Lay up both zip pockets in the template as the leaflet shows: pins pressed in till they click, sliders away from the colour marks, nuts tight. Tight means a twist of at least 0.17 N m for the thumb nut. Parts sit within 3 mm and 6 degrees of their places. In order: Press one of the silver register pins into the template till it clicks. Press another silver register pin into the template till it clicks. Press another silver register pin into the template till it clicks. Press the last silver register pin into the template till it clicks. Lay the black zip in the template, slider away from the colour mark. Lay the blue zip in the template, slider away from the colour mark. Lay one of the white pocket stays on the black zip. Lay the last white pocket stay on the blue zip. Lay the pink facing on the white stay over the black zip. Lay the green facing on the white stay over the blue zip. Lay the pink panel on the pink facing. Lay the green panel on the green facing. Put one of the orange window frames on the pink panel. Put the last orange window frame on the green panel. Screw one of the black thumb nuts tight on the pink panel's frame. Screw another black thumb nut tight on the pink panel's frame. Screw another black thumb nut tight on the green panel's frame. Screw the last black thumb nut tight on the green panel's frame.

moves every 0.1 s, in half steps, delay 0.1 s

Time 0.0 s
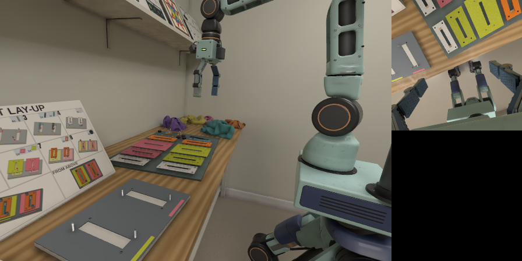C514 R511512431500600500546500589138e589428396

hold
B502498501
B507494503
B513489506
B520483509
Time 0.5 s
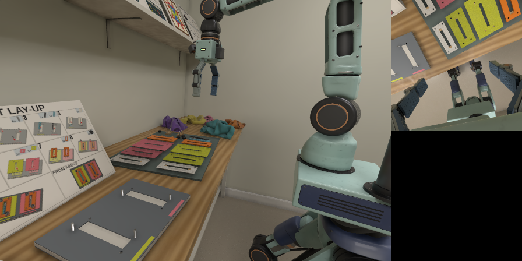C514 R510512433500600500546500589138e588428397

B526478512
B531474514
B535471515
B538468517
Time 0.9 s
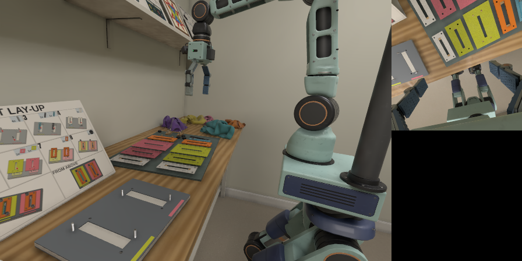C514 R502512444500600500543500591138e582428409

B540466518
B541465519
B541465519
B539467518
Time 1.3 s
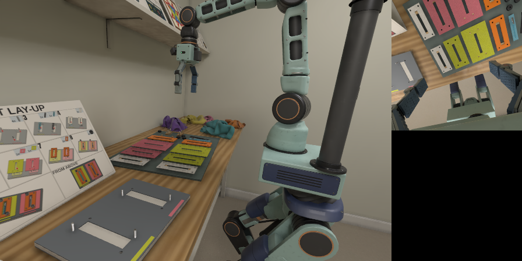C514 R490512460500600500537500593138e572428429

B537469516
B533473515
B529476513
B524480511
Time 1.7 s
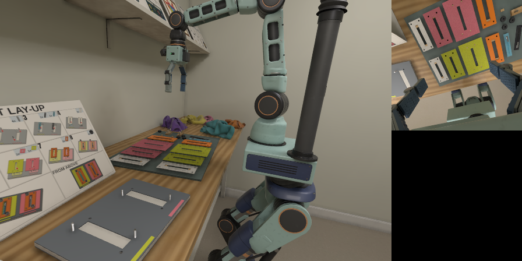C514 R478512473501600500533500595138e562428447

B517485508
B511490505
hold
hold
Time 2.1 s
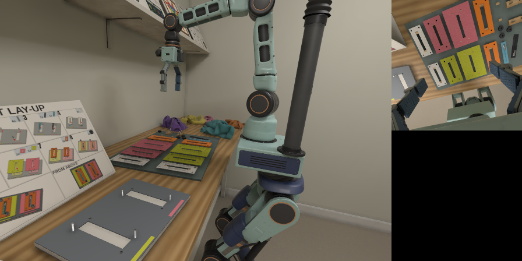C514 R473512478501600500531500595138e556428456

hold
hold
hold
hold
R498514524500500500460
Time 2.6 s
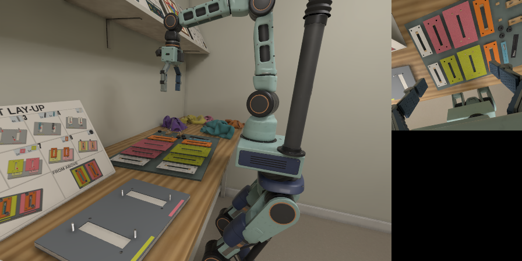C514 R473512478500600500531500595138e556428456

R494530553501498502460
R490544577500498500460
R489550588500498500460
R488554595500498500460
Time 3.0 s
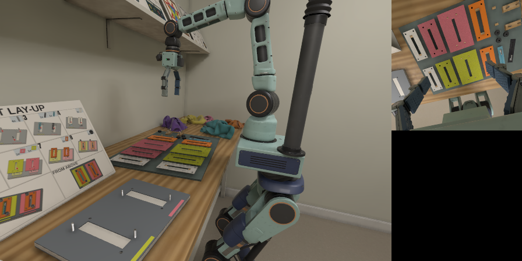C514 R472518488500600500530500595120e552429460

R490554596501498502460
R490554596501498502460
R490554594503498501460
R488552595503498501460
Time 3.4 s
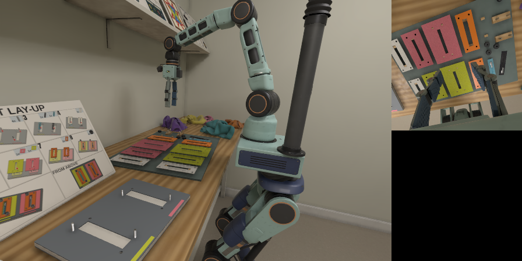C514 R470530509500600499528501596063e543433471

R490552594501498502474
R490554594
R489554594503498501500
R488554595
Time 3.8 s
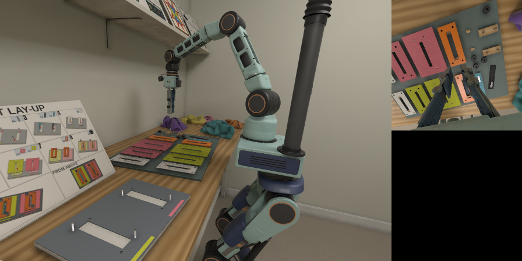C514 R467542530500600499527501596022e534441485

R488554595503498501500
R488554595
R490552594501498502500
R490552594
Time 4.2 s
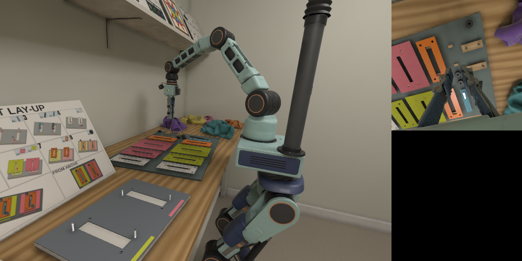C514 R464554551500600499525500597022e526453499

R490554590503498501500
R493554566
R494548540503498501500
R496528518
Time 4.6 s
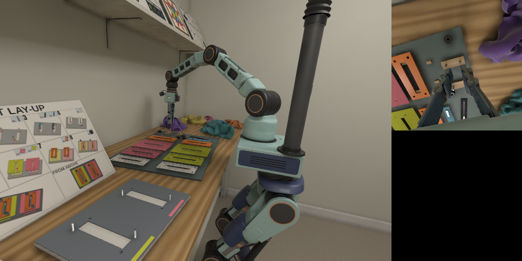C514 R462565570500600499524501597022e521469511

hold
hold
hold
hold
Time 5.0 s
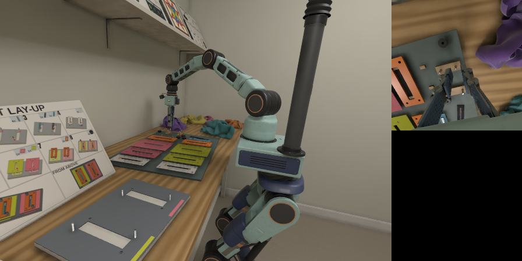C514 R462569572500600500523500597022e520472513

hold
R499518498
R499536496
R499538496
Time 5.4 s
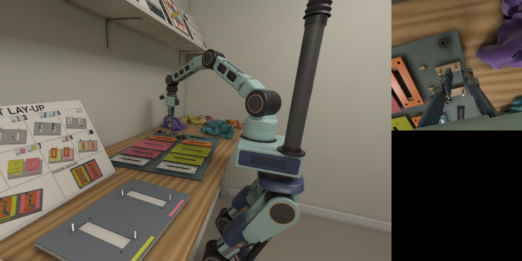C514 R462572572500600500523500597022e520472513

R499524498
R500514500
R500508500
R500504500
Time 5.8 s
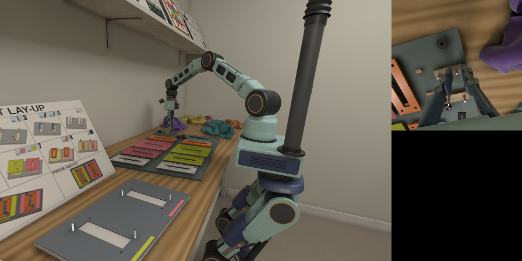C514 R462577571500600500523500597022e519475513

hold
R500500500500500500478
hold
hold
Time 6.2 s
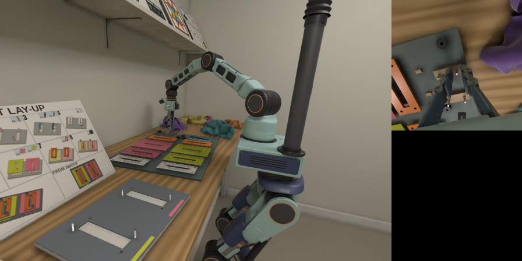C514 R462577571500600500523500597017e519475514

hold
hold
hold
hold
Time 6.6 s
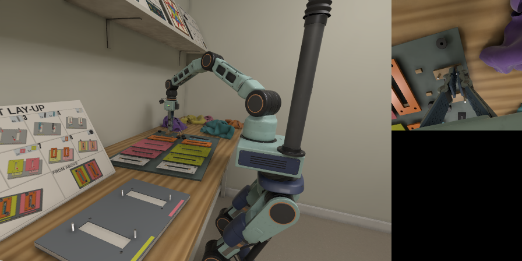C514 R462577571500600500523500597004e519475514

hold
R500486500
R499468498
R499442490
R499426477500502500500
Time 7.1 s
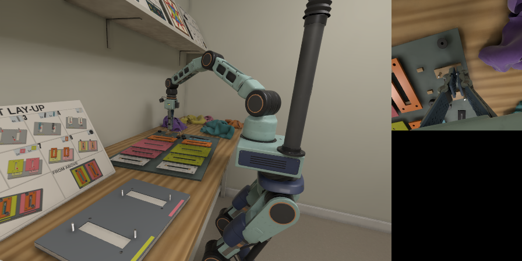C514 R462574571500600500523500597004e520473513

R498436444
R494464413e516438454
R493484397499502498500
R493494393
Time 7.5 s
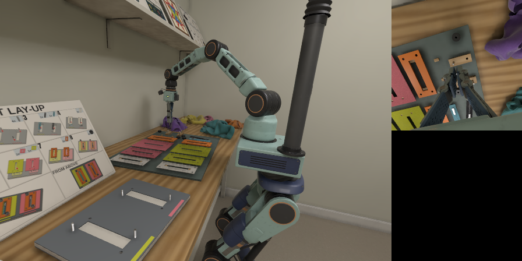C514 R461561559499600501524500597004e523461505

R493498392497502499500
R493500393
R493500393498502501500
R493500391
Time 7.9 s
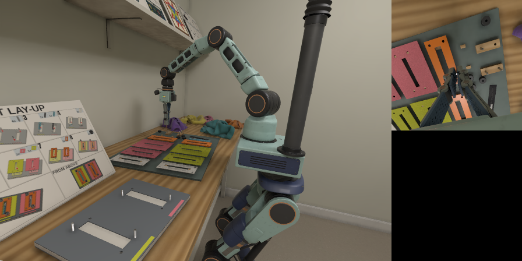C514 R460561536500600500526500597004e524450493

R495498390499502498500
R495500392499504498500
R493500393
R493500393498502501500
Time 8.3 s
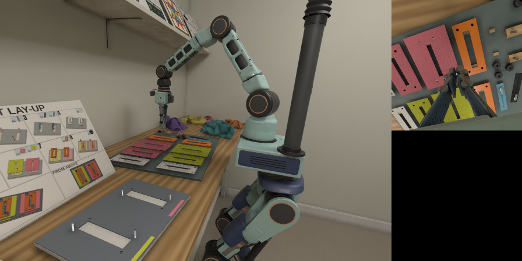C514 R459561512500600501528499596004e526444481

R493498393
R495500390497502499500
R495500390
R493500393498502501500
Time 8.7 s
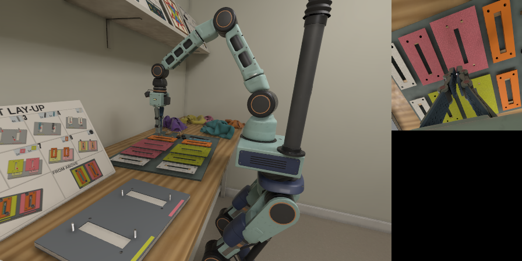C514 R458561488500600500529500596004e526440471

R495498390
R495498392500502500500
R495502392499502498500
R493500393497502499500
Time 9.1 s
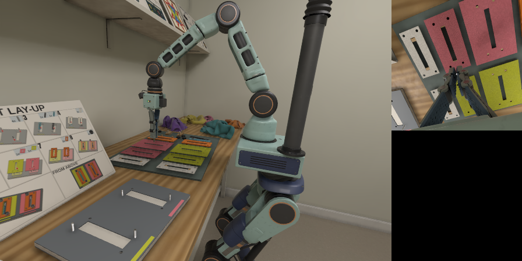C514 R456560464500600501531500595004e526438462

R493500393498502501500
R495500392498502501500
R495500392498502501500
R495500392500502500500e481510468
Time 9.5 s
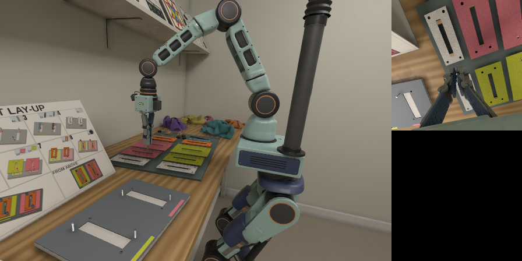C514 R455560440500600500532500595004e524439454

R495500392500504500500
R495500392
R493500393498502501500
R494502394
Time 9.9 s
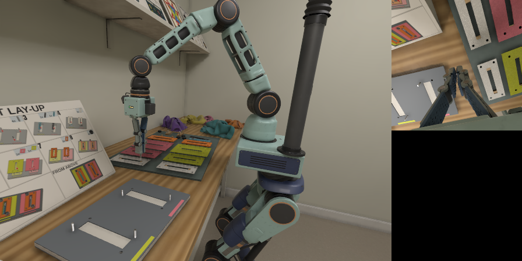C514 R454560416500600501534499594004e520441445

R495508392498502501500
R496518400498502501500
R497536434498502501500
R498548469498502501500
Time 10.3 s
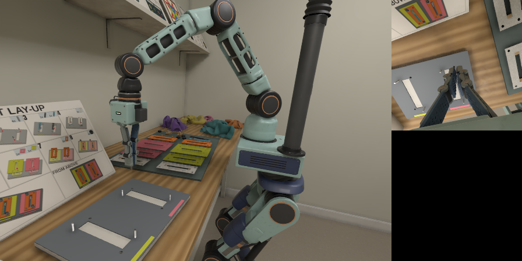C514 R453562393500600501536499593004e514447435

R499534490
hold
hold
hold
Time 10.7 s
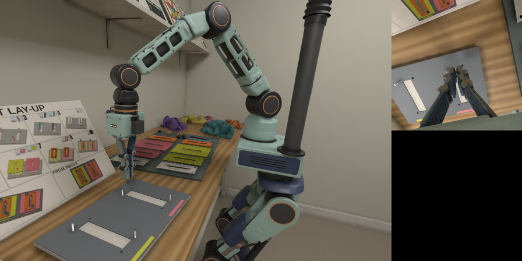C514 R452569389500600500537500593004e511450432

R508514512
R516528522
R512526517
R504518505
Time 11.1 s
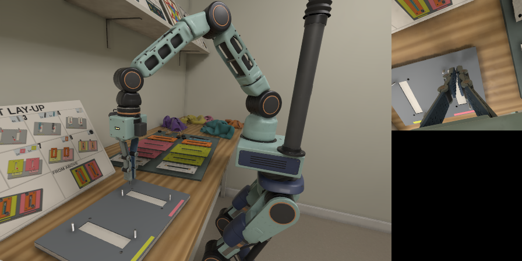C514 R454572391500600500537500593004e511450432

R500514500
R500510500
R500506500
R500504500
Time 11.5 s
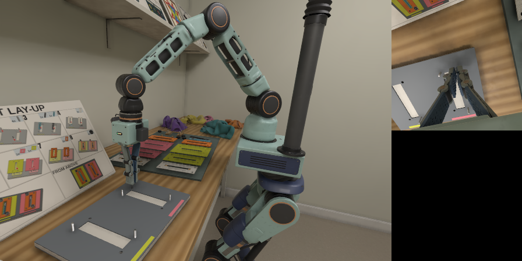C514 R455575392500600500537500593004e510451432

hold
R500502500
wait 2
R500508500
R500514500
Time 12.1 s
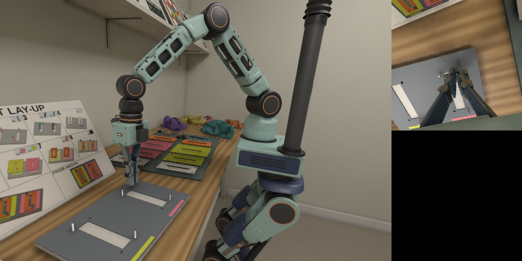C514 R455576392500600500537500593004e510451432

R500518500
R500520500
R500518500
hold
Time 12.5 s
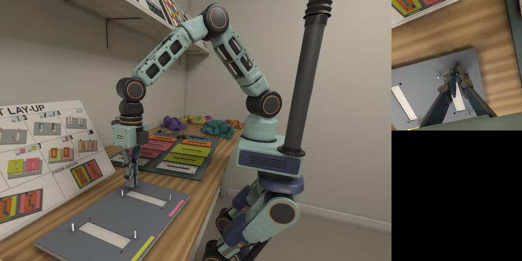C514 R455578392500600500537500593004e509452431

hold
R500506500500500500516
R500504500
R500498500
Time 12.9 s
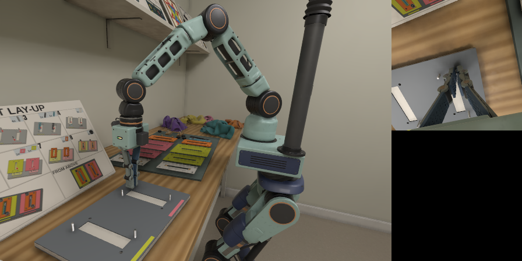C514 R455579392500600500537500593008e509452431

R500492500
R500480500
R501464502
R502446518
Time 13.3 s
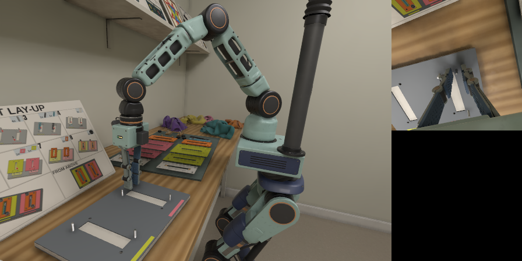C514 R455577392500600500537500593022e510451432

R505440540500498500500
R510458573
R514484597502498499500
R515498607501496497500
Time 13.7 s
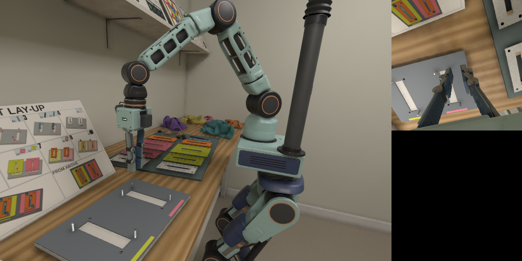C514 R456566401499600500536501593022e516444438

R515500609
R515500609500498500500
R517500606
R517500606502498499500
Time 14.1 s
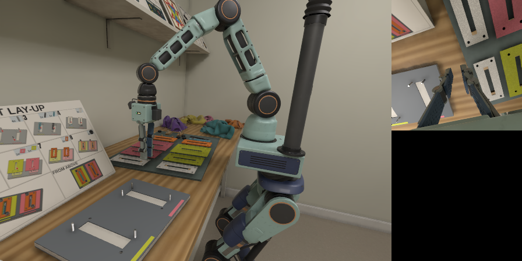C514 R460566425500600499534501594022e522439448

R515500607502496499500
R515500609
R515500609502498499500
R517500606502498499500
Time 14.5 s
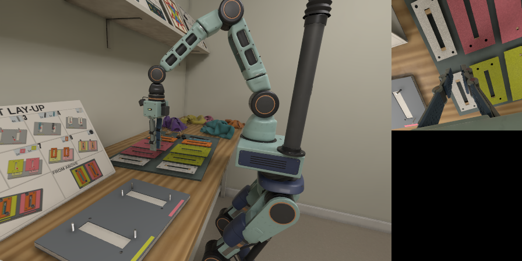C514 R463565448500600499532501595022e527437457

R515500607502498499500
R517500608502498499500
R517500606500498500500
R515500609500498500500
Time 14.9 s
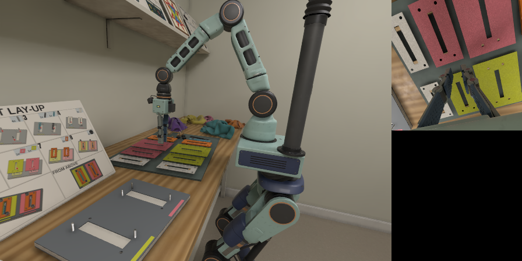C514 R467566472500600500530500595022e530436465

R515500609502498499500
R515500607502498499500e506510544
R516502604502498499500
R517500606502498499500
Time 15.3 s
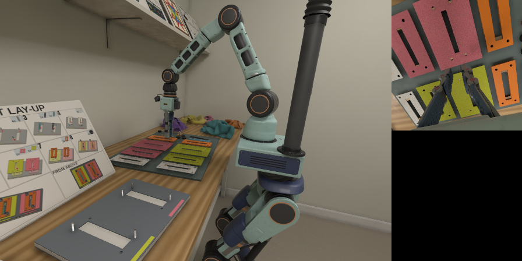C514 R470565495500600499529501596022e532438474

R517500606502498499500
R517500606503498501500
R517502608501498502500
R517500608500498500500
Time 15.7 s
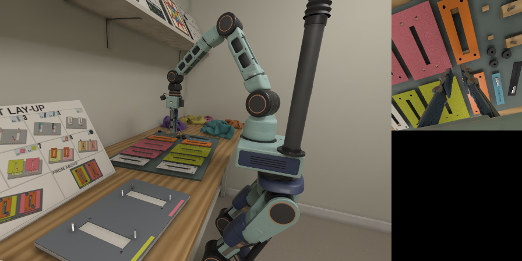C514 R474566519500600500527500596022e532441484

R517500606502498499500
R517500606502498499500
R517502606503498501500
R517502608503498501500
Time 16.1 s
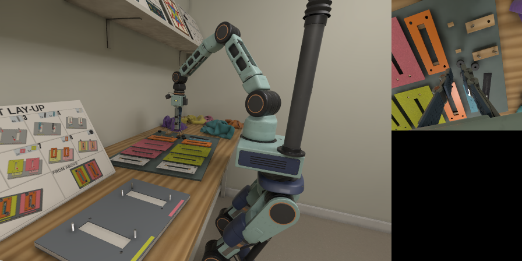C514 R478565542500600499525501597022e532447495

R517502602502498499500
R514512580500498500500
R509522552501498502500
R503518527503498501500
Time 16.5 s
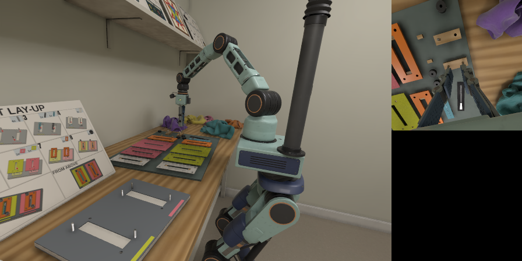C514 R481567563500600499524501597022e532456506

hold
hold
hold
R501518497
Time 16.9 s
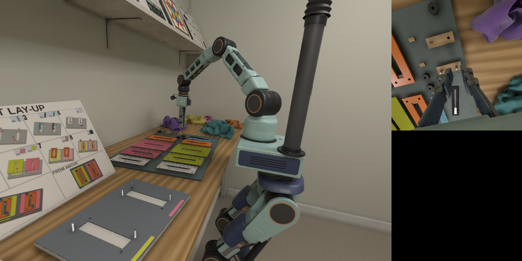C514 R481569567500600500523500597022e532458509

R501536497
R499536498
R498526501
R500516500
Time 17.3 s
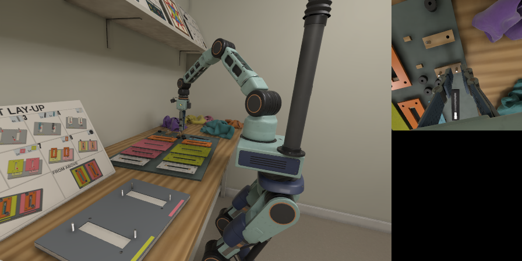C514 R481575567500600500523500597022e531460510

R500508500
R500502500
R499500498500500500478
hold
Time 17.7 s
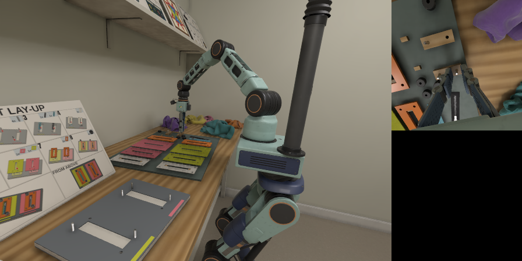C514 R481577567500600500523500597022e530461511

R500500500
hold
hold
hold
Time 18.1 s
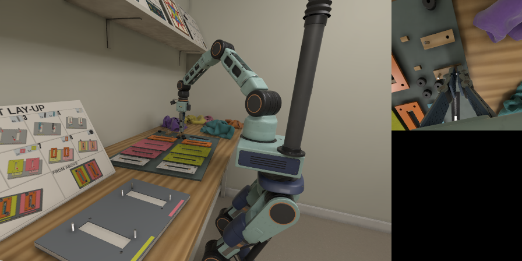C514 R481577567500600500523500597005e530461510

hold
hold
R500486500
R499466498
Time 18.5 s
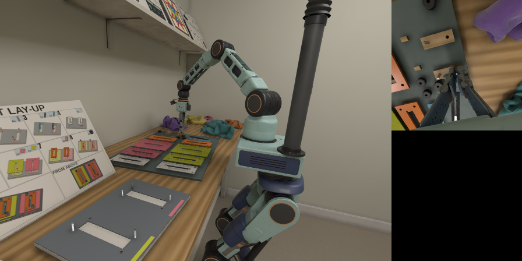C514 R481577567500600500523500597004e530461511

R500442487500502500500
R501428470
R500442439
R499468410499502498500
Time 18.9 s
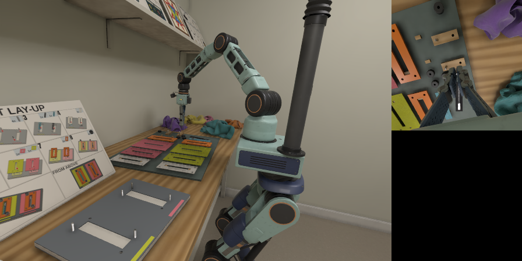C514 R481564562499600501524500597004e533455505

R500488392
R499496391497502499500
R499498391498502501500
R499500391498502501500
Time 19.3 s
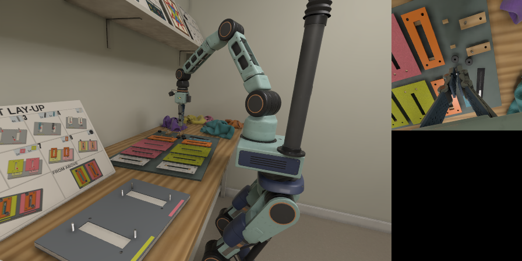C514 R481561538500600501525499597004e536444492

R501500390497502499500
R501500390497502499500
R500500388
R499498391500502500500
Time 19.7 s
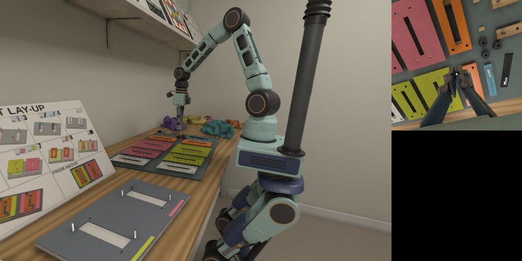C514 R482561514500600500527500596004e539437479

R499498391
R498500389497502499500
R500500388
R499500391497502499500
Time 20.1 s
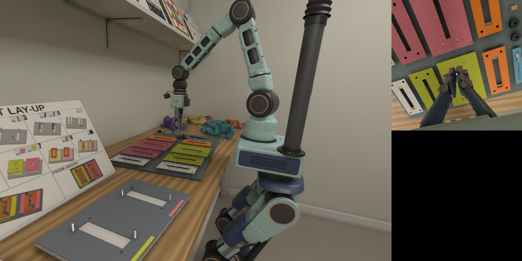C514 R482561490500600501528499596004e542433468

R500500388
R500500388498502501500
R500500388498502501500
R501500390498502501500
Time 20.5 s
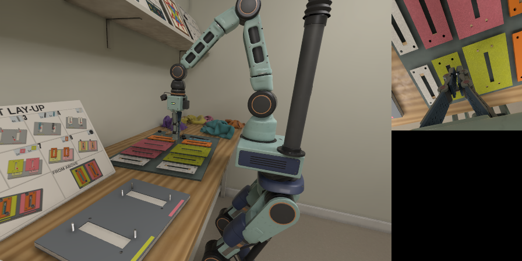C514 R482561465500600501530499595004e544431460

R499500391
R500500388497502499500e490500484
R500500386497502499500
R500500388
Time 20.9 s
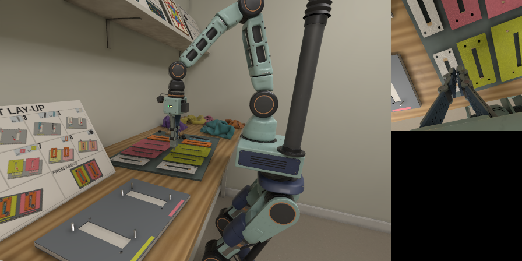C514 R482561441500600501531499595004e544430455

R501500390498502501500
R501500390
R500500388497502499500
R500500388497502499500
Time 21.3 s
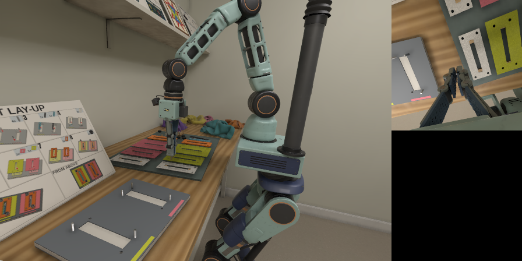C514 R482561416500600501533499595004e539432449

R501500390498502501500
R500500388498502501500
R503500389498502501500
R502504392498502501500
